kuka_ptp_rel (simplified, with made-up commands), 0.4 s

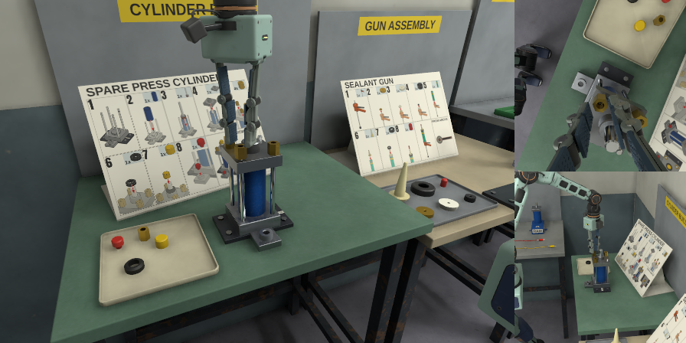R joints -57 34 -39 95 23 60 65, 479 245 219, 0 -1 -100, 80 60 0, 25. Torso joints 388. Base. Camera -9 458 400, 80 -40 -44, -45 -89 -1

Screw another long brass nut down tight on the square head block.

PTP_REL {A1 7.48, A2 -2.44, A3 10.79, A4 -0.12, A5 -7.10, A6 -1.48, A7 -42.30}
